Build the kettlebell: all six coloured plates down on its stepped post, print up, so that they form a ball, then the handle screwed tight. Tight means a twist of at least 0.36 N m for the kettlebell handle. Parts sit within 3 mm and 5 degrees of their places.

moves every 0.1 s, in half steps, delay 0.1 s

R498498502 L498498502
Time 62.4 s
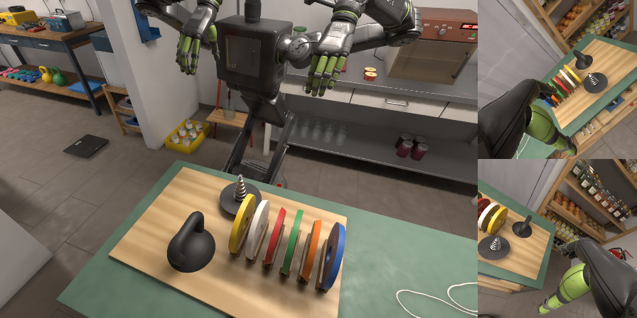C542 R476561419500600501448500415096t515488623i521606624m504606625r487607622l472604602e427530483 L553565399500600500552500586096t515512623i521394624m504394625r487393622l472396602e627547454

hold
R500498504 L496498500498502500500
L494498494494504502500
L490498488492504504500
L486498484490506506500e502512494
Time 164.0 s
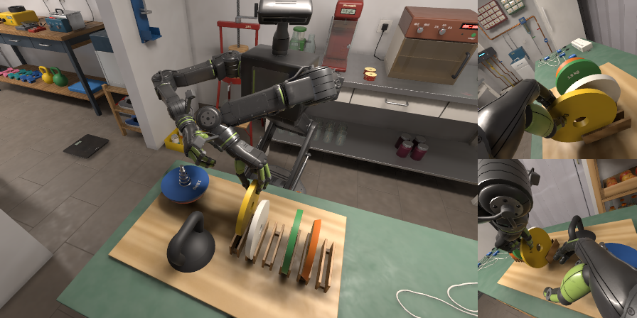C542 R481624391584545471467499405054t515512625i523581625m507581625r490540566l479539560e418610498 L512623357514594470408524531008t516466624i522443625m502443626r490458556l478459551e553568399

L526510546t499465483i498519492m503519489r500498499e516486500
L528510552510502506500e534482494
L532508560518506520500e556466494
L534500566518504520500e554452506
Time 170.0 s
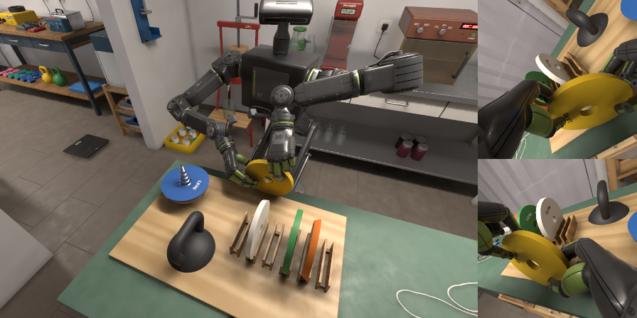C542 R514643385584545470465503407016t515532625i523564625m507561626r490540566l479539560e434632481 L533627372527595483538506592008t514466624i526444625m508443625r490457556l478458551e602560397

R502498502t500505500i500495500m500501500
Rt500506500i500501500
Rt500502500i500499500m500499500
Rt501514495i499491497m500493497r500500499l500500499
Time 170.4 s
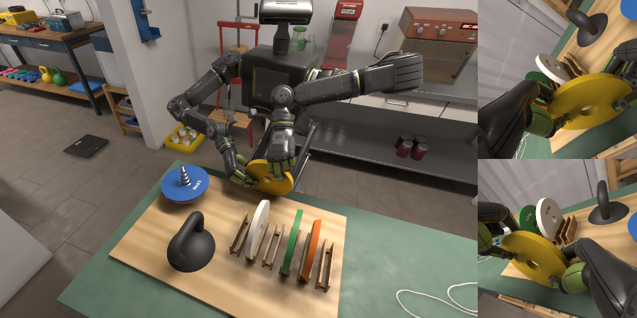C542 R514643385584545470465503407012t515536625i524563626m506562626r490540566l479539559e434632481 L533627372527595483538506592008t514466624i526444625m508443625r490457556l478458551e602560397

Rt503526487i498483494m499486493r500500497l500500497 L500500500
Rt504535481i497479492m499482491l501500497 Lt509465483i494519491
R500494502r500500497 L500496502
R500478502500500496500r500500497l501501497 L502484506502500504500
R500458502502500492500m498484492e492476494 L502468506508498508500
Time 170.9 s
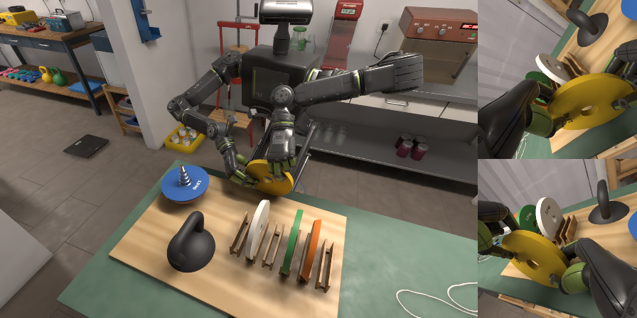C542 R514643385584545470464504407008t516537624i525561625m507560625r490540562l479539556e434632481 L533626372527595483538505592008t515466624i529445625m508443625r490457556l478458551e603560397

R492444504510498486500r500500497l500500498e480448492 L494458500522490512500
R482442512522494482500t507535481r500501497l500500498e474432494 L484454500536484514500t508463482i491518491
R472442512528494480500 L478458500544482518500
R472444512530496478500 L478460498548480520500
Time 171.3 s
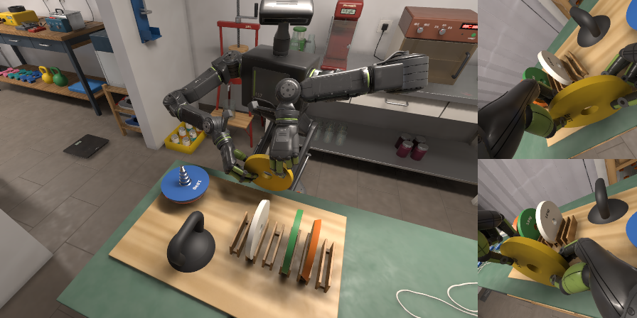C542 R511635386589540477467520408008t513537624i525560625m505560624r490540559l479540553e429620480 L532620373519598505530489595008t515467624i525445625m508443625r490457556l478458551e606560398

R474450510530498476500r500501498l500501499 L482464496548478522500
R476454510530500476500 L484468498546478522500
R476456510528504476500 L486472500544474522500
R478458512530508476500t509533482i495480491r499501499l500501499 L488474500542472524500e504516492
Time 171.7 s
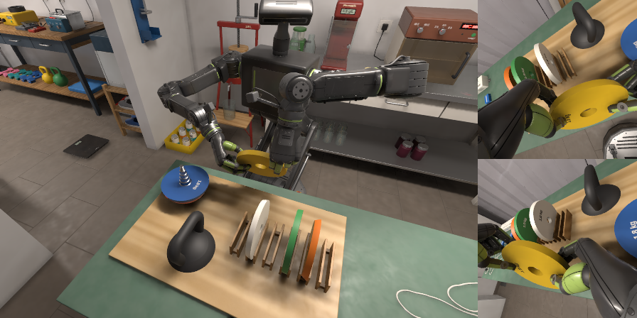C542 R506625387594529485472546415008t512538623i525561626m505561625r490541557l479541552e427614481 L527615373501591541520460589008t515467624i523444625m508443625r490457556l478458551e606564396

R476464512530510476500 L488478502540470524500e508516494
R476468510530510476500 L490484504540468524500e512522494
R476476510532512478500 L490490506538466522500e516526494
R478478510532514480500t510531484i499478491m500480491r500501500 L490492506534462522500e520526496
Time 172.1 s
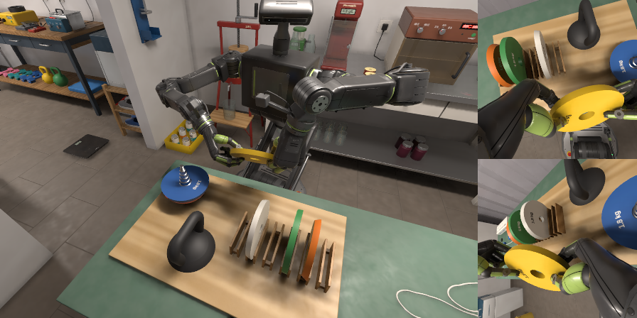C542 R501619389597517483476568431008t512539623i521562626m505562625r490542556l478542551e426611482 L524611374474573563510437577008t516466624i522444625m508443625r490457556l478458551e609569394

R478482510530516482500 L490496508532458520500e526524500
R478484510530518482500 L492502512532458518500e528524502
R478484510530520484500 L492502514530456516500e530520504
R480488510530520486500 L492502514530452512500e530518506
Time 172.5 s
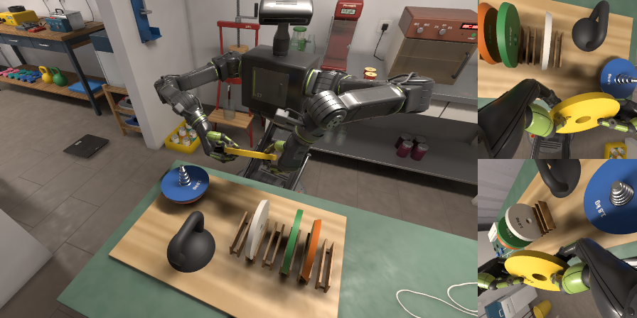C542 R496616390596509474479585452007t514540623i527561626m509563625r490543556l478542551e424608483 L521612375445551566499420561008t515466624i522444625m508443625r490457556l478458551e616574395

R480488508528522488500 L492504516528452510500e528514508
R480488508528524490500t510531483i493479490m496478489 L490506516526452508500t510465482i497518491m496521488e526510510
R478488508530524492500 L488502518526450506500
R478490508530524494500 L486500518526450502500
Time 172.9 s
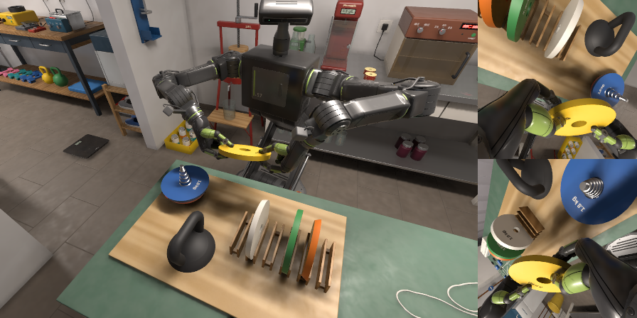C542 R492615390591509460480595476007t513540623i524562626m509563626r490543556l478542551e423603485 L517613377421534551487409541008t514466624i518443625m507442625r490457556l478458551e622576397

R474488506530526496500t511530485 L482502518526450500500i503520491m498520489
R466488506530526498500 L474502516526450498500
R448490502528526498500t508529485 L454502514524452496500t508466483i503521490
R428492498524524500500 L432502512520456496500t506467484i503522490e440454488
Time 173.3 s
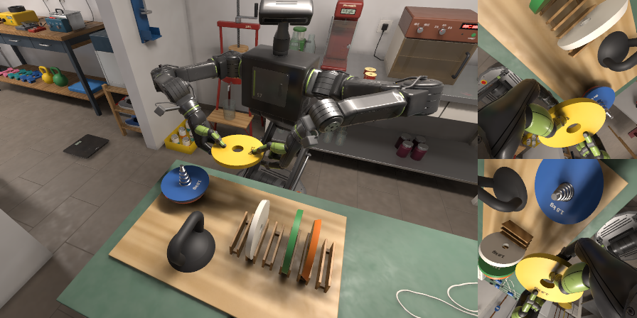C542 R485614390583518447481598503007t518541623i521564626m509563626r490543556l478542551e423597485 L512614379406526524477404516008t518464624i517442626m506442625r490457556l478458551e620574397

R408496494514522500500 L412502506514466496500t503468484e414448484
R396498492506518500500t504529485 L402500500506476498500t499469485i496523490
R392502492502514500500 L398502498502484498500
R396502492500514500500 L400502498500488500500t497469485i495522490
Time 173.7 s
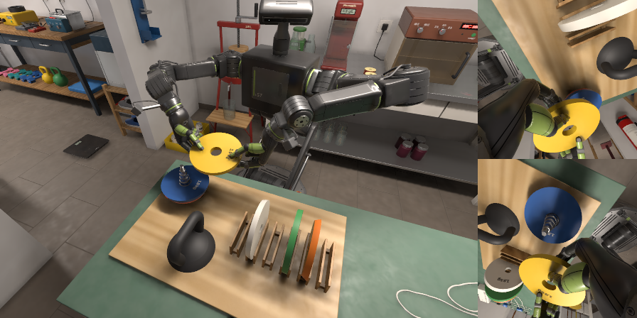C542 R465615388576523439482597515007t519540623i521563626m509562626r490543556l478542551e422596488 L492616378404526505474403501007t522464623i526441626m507443625r490457556l478458551e600565394

R408500492500512502500 L412500498500490500500
R422498492500512502500 L426496500498490500500
R444496494 L448496500498492500500t495468484i491520491m498518490
R464496496498508500500t503530484r500500499 L466496502
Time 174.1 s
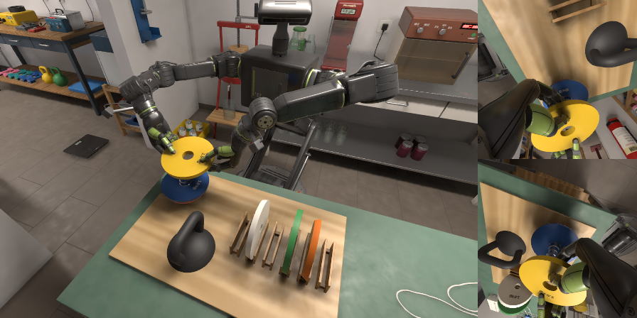C542 R446617386572524435483597517008t518539624i521562626m509561625r490543556l478542551e421597488 L473617376404526498474404499007t523464624i529441626m507443624r490457556l478458551e583563393

R482494498 L486494504498498500500t494468485
Lt494469485i493523489
hold
L504492504
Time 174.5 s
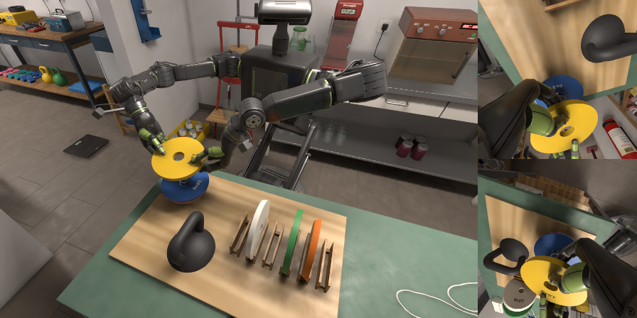C542 R442617386572523434484597516008t518539624i521562626m509561625r490543555l478542551e421597488 L469617376404526496474404498007t521464624i526440626m506443625r490457556l478458551e580563393

Rt502530484
R502496498498506502500 Lt493470485
R502504496488506504500 L504500502488500500500
R504516494480504504500 L506510500478502502500e490478512
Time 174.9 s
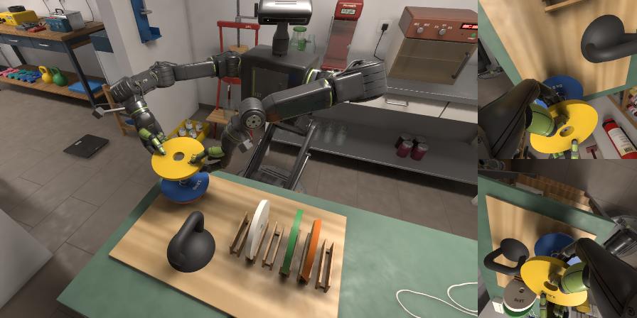C542 R442617386571523434483597515008t518539624i521562626m509561625r490543555l478542551e421598490 L470617375404526496474403499007t521464624i526440626m506443625r490457556l478458551e580562394

R504532496480504504500t501530485m496480489 L506526502478502502500t492470486m499518491e486484510
R504542496484504502500 L506538504484500502500e486500502
R504548496 L504546506e488520490
R504544496t501532483i499480491m495479488 L504544506e490532484
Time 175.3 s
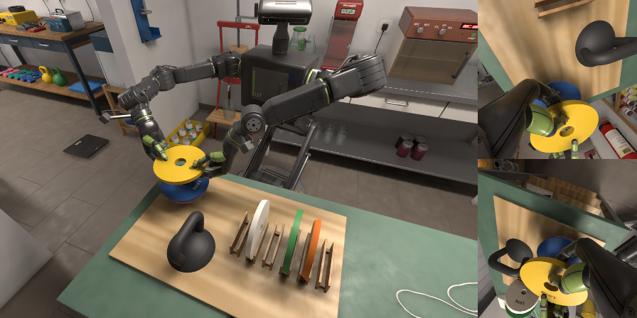C542 R443626385571515431482598503008t517538624i522561625m510560625r490544556l478542551e419605493 L470625374403524492475404512008t520464624i526440626m505442625r490457556l478458551e578562394

R506534498 L504534506498502500500t492470485e492530486
R506522500m498481489 L502522506e494522490
R506506500i497482492m502484491 L502508506e494514494
Rm504486493 Lt491471485m500519489e494506498
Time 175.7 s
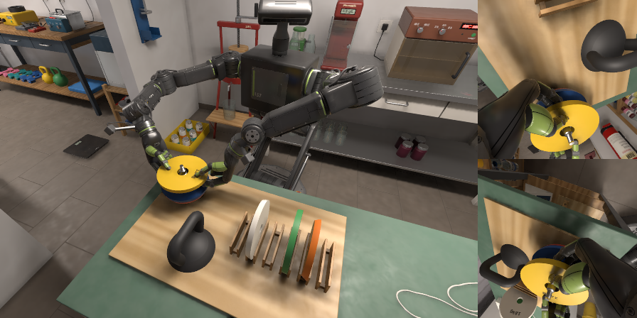C542 R442633385571515431482598503008t516537624i524560625m500559625r490544556l478542551e419608494 L470633374403524493476404512008t519464624i526440626m505442626r490457556l478458551e578566392

hold
Rm501483491
R502494502500500500500 L502496502500500500500t491471486m497519490
hold
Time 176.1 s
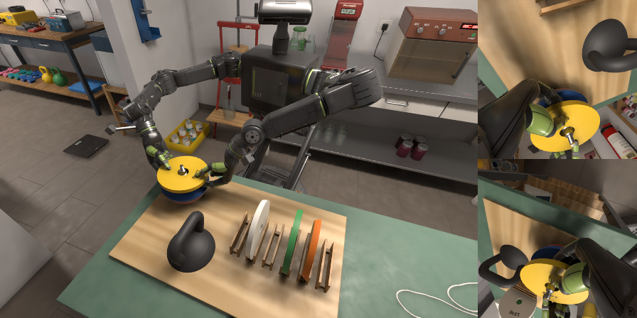C542 R442633385571516431481598503008t516537624i524561625m505560625r490544556l478542551e419608494 L470633375403523493476404512008t518464623i526440626m508442626r490457556l478458551e578567392

L504494502
hold
hold
R502492502500500500500 L504494502500500500500
hold
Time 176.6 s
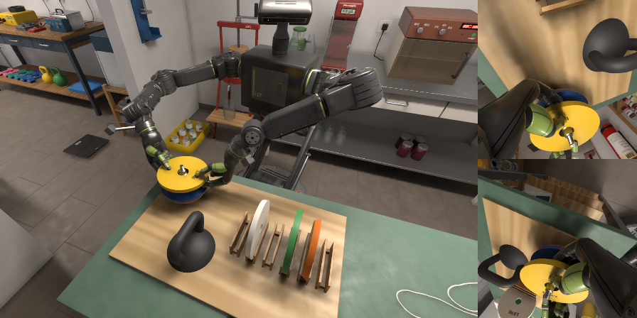C542 R442633385571516432481598503008t516537624i524560625m505560625r490544556l478542551e419608494 L470633375403523493476403510008t516464623i525440626m506441626r490457556l478458551e578567391

hold
R504492502 L504494502
hold
R504498500t501519492i498490496m500490495r500500499 L504496502t495484494i497513495m500512495
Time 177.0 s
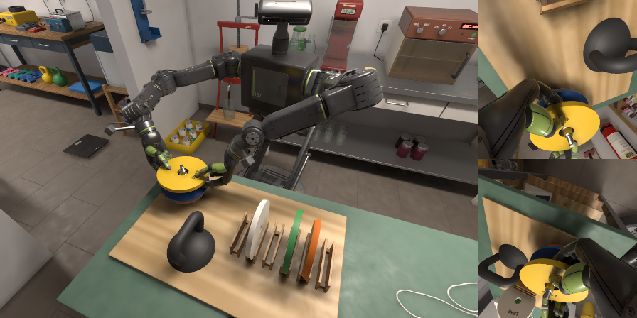C542 R442633385572516432482598503008t516537624i524560625m505560625r490544557l478542551e419608494 L470633375403523493477403510008t516464623i525441626m506441626r490457556l478458551e578568391

R506500496500504502500t500502500i500499500m500499500r500500499 L504494502494502498500t500498500i500501500m500501500
R508500494500506502500t500498500i500502500m500502500r500499500 L502492502t500502500i500498500m500498500e498506498
Rr500499500 Le500510496
Rr500501500 L502496502498500500500t500503500i499502499
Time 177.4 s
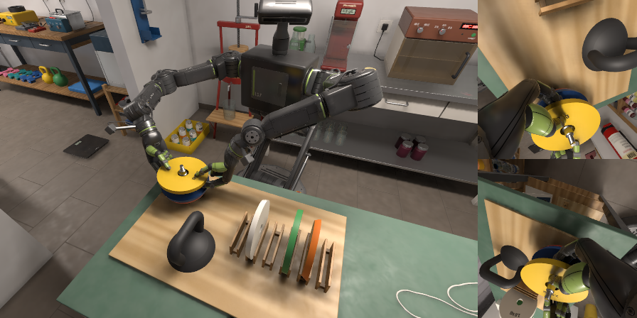C542 R442633385570516430481598503014t516536624i525566626m505564627r490543557l478542551e419607494 L470633375403524493476404512015t516465623i527433627m507436628r490457556l478458551e578568391

Rr500501500 Lt500501500
R504506502i499495499m500497498 L506498502i499506498m499503498
R498508508i499494499 L516500502i499507498
R490510516i499493498 L524502502i498508498m499504498e526514492
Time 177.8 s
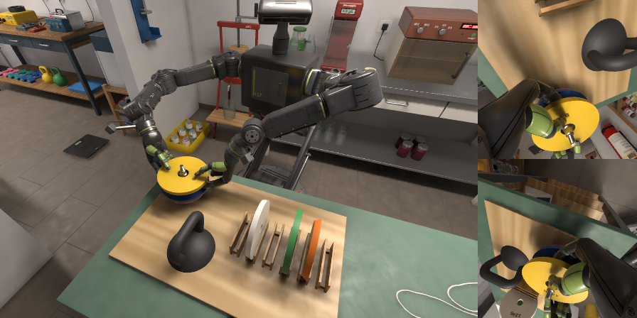C542 R442633385570516430481598504014t516535624i525566626m505564627r490544557l478542551e419607494 L471633375403524493476404513016t516466623i526434627m506437627r490457556l478458551e579568391

R484514522m500497497 L530506502i498508498e530520490
R484518522i499494498m500496497 L530508502m500504497e528518492
R484518522 L530510502i499507498m500504497e526516494
R484518524 L528508502e526516494
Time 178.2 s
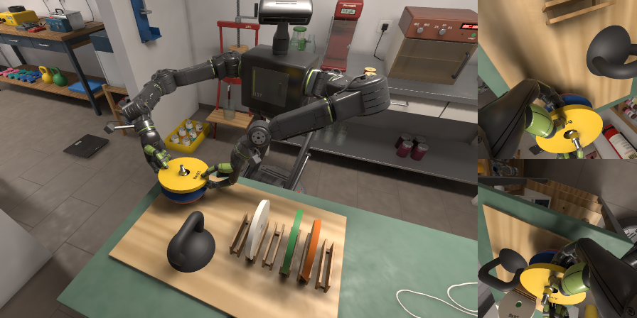C542 R439635388569516430481598503012t515534624i524561624m505561625r490544557l478542551e418609497 L476636375403524493475404513014t516466623i525439625m506434627r490457556l478458551e585571389

R484518526m500499498 L526504504i500503500
R484506530 L530494508i501497501m500508497
R484474532i500499500 L538478512i500495501m500501500r500502502l500501502
R488442536498500500500t500498500i501500501m501493498r500499501l500500501 L542448514i499497500m500498501r500501504l500501503
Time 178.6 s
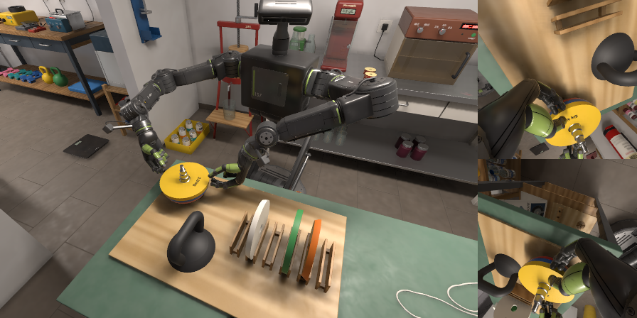C542 R434635394570516430481598503010t516535624i524559624m505561624r490544557l478542551e417609503 L483634376403524493476404513010t516466623i525440626m506442624r490457556l478458551e592572390

R496416540i500501501m501499501r500500503l500500503 L536414520500500498500t500501501r500502507l501502505
R518406534494494506500i500501501m501500502r500498504l500499503 L536394514496500490500i499501500l501501503
R550416518482484518500r500496505l501498505 L546390492492500474500r500500503l501502503e526448530
R578442500472476528500r500497504l500499503 L556404466490502460500r500500502l501501503e510446530
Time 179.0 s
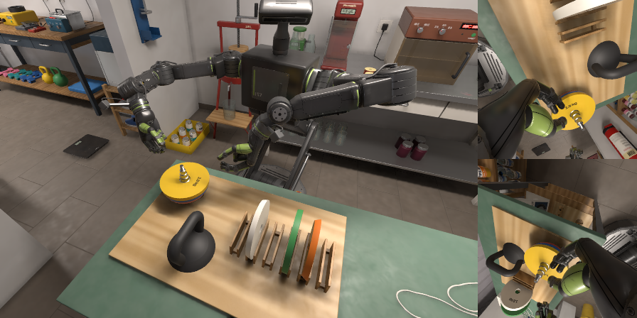C542 R438617400572516432475597496012t516533624i524560625m506560625r490541561l478540555e415603508 L492614378406532492467407515013t515467624i524439626m506440625r490459563l479460556e601563395

R596472484464472534500r500498503l500500503 L562424446488502450500r500500502
R604496472460470536500t499500500r500500502l500500502 L562446434486502446500r500500502l500500502
R606508468458468536500r500500502 L558460430486502444500r500500502
R606510468458468538500l501500501 L556470428486500444500r500501501
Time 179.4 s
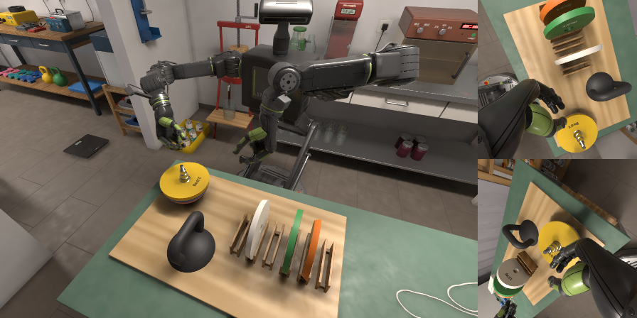C542 R460615395582518445456581461012t515533624i524560625m506560625r490540565l478540558e416604504 L506602365424564490436427524013t515467624i524439626m506440625r490459565l479461559e597554399

R606514470460470538500r500500501l501500501e514510454 L556478430486500444500
R608512468460470538500e518508446 L558488430484500444500
R606512468458468538500l500499501e524514440 L556498428484500444500
R608512468458468538500e528518438 L556508428484500442500
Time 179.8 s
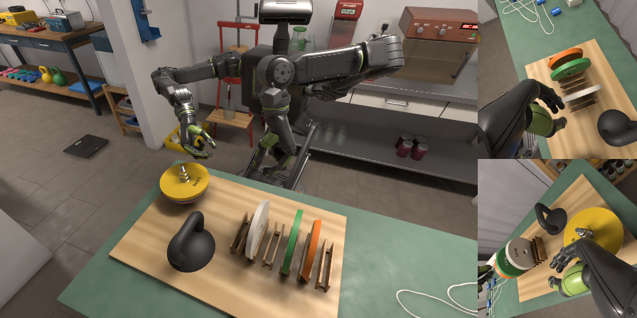C542 R484618389587528459450550429013t515533624i524560625m506560625r490540566l479539559e420607493 L519601350455588483413461530013t515467624i524439626m506440625r490460566l479461559e585551401

R606512468460470536500e532516436 L556518428484500444500e442518490
R602512470462472534500 L554528432484502446500e450530484
R596510472464474534500 L550530438486502450500e452532484
R580508478468478528500 L540524448488500458500e462534484
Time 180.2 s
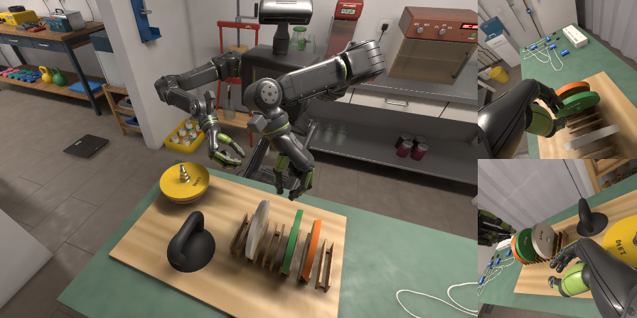C542 R506622382586541468460514409013t515533624i524560625m506560625r490540566l478539560e427610479 L532606334492596474406501533013t515467624i524439626m506440625r490460566l479461559e575555398

R556506486478484520500 L530518464490500468500e474532484
R534502492486490512500 L518510480494500480500
R514498498 L508502494496500492500
hold
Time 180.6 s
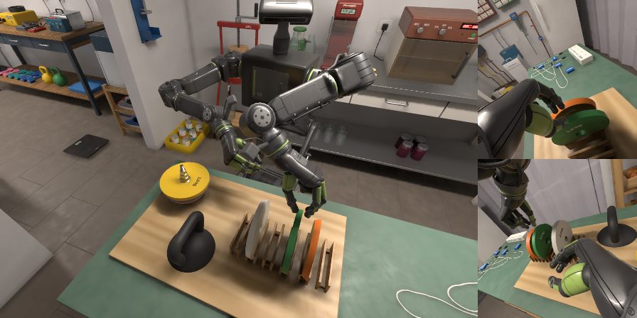C542 R515623380584546471468499405013t515533624i524560625m506560625r490540566l478539560e431611474 L537610329507595470407517533013t515467624i524439626m506440625r490460566l479461559e571559396

hold
hold
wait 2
R498498502 L496498502
L496498504
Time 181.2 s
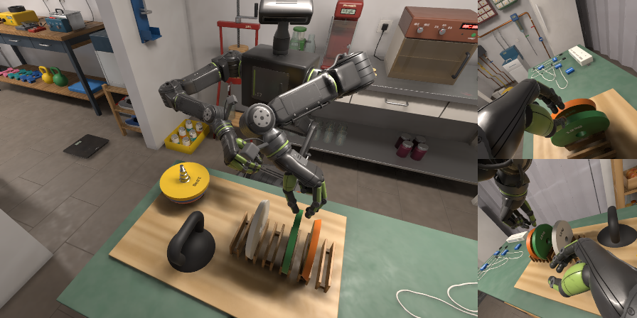C542 R514623380584545471467499405013t515533624i524560625m506560625r490540566l478539560e431611474 L537609329507595470407517533013t515467624i524439626m506440625r490460566l479461559e571559396

L498498504
hold
R500498502
L500498502t500503500i500497500m500496500
L498510500t500504500i500496500
L498528496i500497500
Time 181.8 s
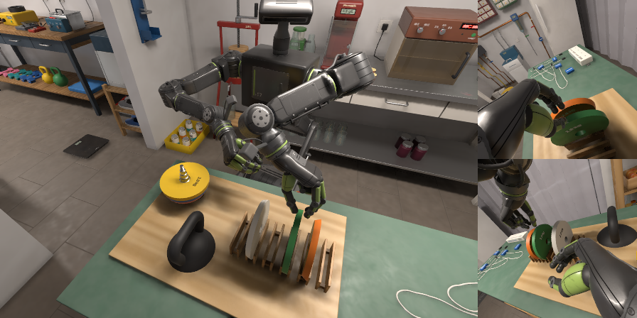C542 R514623380584546471467499405013t515533624i524560625m506560625r490540566l478539560e431611474 L537610329507595470407517533016t515468624i524438625m506437625r490460566l479461559e571560396

L496542492
L496548490
L496542490e494538484
L496532494e498534486
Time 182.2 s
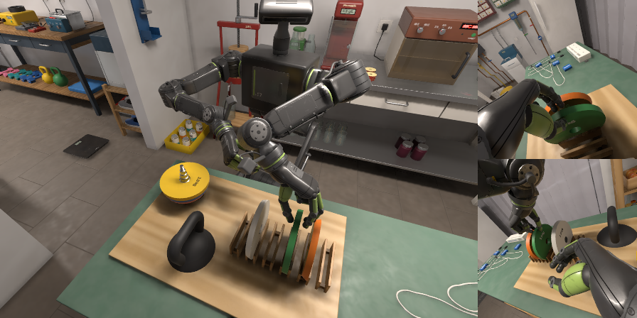C542 R514623380584546471467500406013t515533624i524560625m506560625r490540566l478539560e431611474 L536619326507595470407517533020t515471625i524436626m506436625r490460566l479461559e569566393

L500518498
hold
hold
Lm501499501
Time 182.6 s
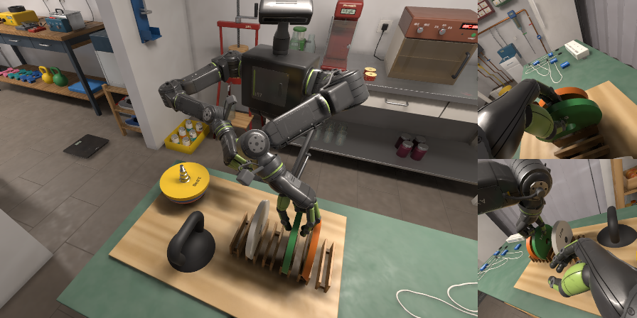C542 R514623380584545471467499405013t515533624i524560625m506560625r490540566l478539560e431611474 L536623325507595469407517533020t515471624i524436626m506437625r490460566l479461559e569568392

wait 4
Lm500498500
hold
hold
Rt500491500i500510500m500510500 Lt500495500i500505500m500504500
Rt500479500i500520500m500521500
Ri500519500 Lt500495500i500506500m500505500
